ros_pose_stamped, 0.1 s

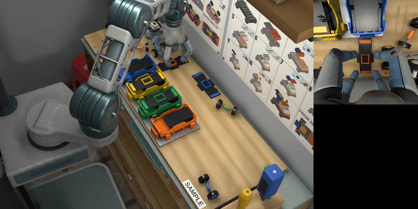R 569 172 64, 0 0 -100, 69 73 0, 66, tips 0 -43 158, 42 0 157, 0 43 157, -43 0 157. Base. Camera 51 -813 1135, 26 57 -78, 91 -42 0
pose: {position: {x: 0.5692, y: 0.1721, z: 0.0640}, orientation: {x: -0.369, y: -0.929, z: -0.001, w: 0.000}}
gripper: {position: 0.0663}
thumb: {thumb_x: 0.0000, thumb_y: -0.0426, thumb_z: 0.1577}
index: {index_x: 0.0421, index_y: 0.0000, index_z: 0.1572}
middle: {middle_x: 0.0000, middle_y: 0.0426, middle_z: 0.1575}
ring: {ring_x: -0.0428, ring_y: 0.0000, ring_z: 0.1570}
base: {forward: 0.0000, left: 0.0000, turn_left: 0.000}

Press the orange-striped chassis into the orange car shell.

pose: {position: {x: 0.5689, y: 0.1715, z: 0.0641}, orientation: {x: -0.369, y: -0.929, z: -0.001, w: 0.000}}
gripper: {position: 0.0664}
thumb: {thumb_x: 0.0000, thumb_y: -0.0419, thumb_z: 0.1574}
index: {index_x: 0.0422, index_y: 0.0000, index_z: 0.1571}
middle: {middle_x: 0.0000, middle_y: 0.0419, middle_z: 0.1574}
ring: {ring_x: -0.0429, ring_y: 0.0000, ring_z: 0.1570}
base: {forward: 0.0001, left: 0.0000, turn_left: 0.000}
